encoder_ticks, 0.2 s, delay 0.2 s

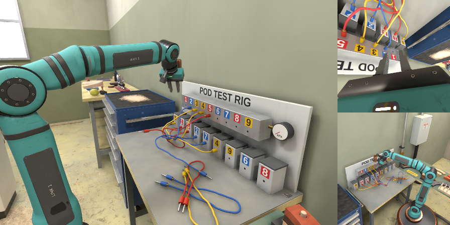R joints 1 -10 95 18 66 -34, 649 53 320, 48 27 -83, -50 87 -1, 27. Camera -61 -607 479, 68 68 -28, 70 -71 -2
2057,1930,3131,2247,2803,1664,27

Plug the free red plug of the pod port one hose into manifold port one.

2085,1910,3156,2350,2911,1406,27
